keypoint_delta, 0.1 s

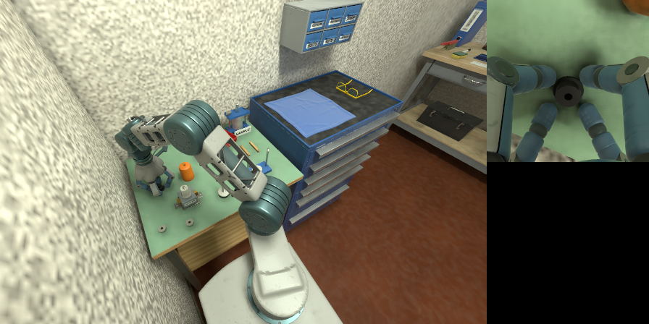R -344 664 464, 0 100 0, 34 0 -94, 40, tips 0 -29 157, 30 0 158, 0 30 157, -30 0 158. Base. Camera 1533, 0 74 67, 100 0 0

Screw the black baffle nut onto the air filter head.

R500500500504500489495500512t500509500i491500500m500491500r509500500 B500500500
